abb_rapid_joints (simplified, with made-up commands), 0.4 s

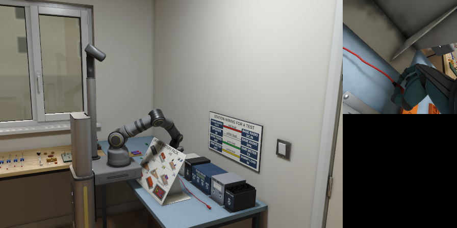R joints 32 56 48 98 -32 65 -146, 432 51 49, 28 5 -96, -95 13 -27, 2, tips 15 28 90, 18 48 92, 5 37 55. Torso joints 587. Base. Camera -399 -1602 760, 44 88 -18, 89 -45 2
MoveAbsJ [32.0,55.8,48.3,98.0,-32.0,65.1,-146.0], v10, fine, tool0;
g_MoveTo 1.9;
Set_thumb [14.9,27.8,90.3];
Set_index [17.8,48.0,92.1];
Set_middle [5.5,36.5,55.5];
Set_torso [586.6];
Set_base [0.0,0.0,0.0];

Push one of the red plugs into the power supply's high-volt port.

MoveAbsJ [37.7,53.3,50.9,99.0,-20.6,64.1,-136.1], v60, fine, tool0;
g_MoveTo 0.0;
Set_thumb [15.8,36.3,86.2];
Set_index [16.8,39.0,87.1];
Set_middle [5.5,37.5,52.7];
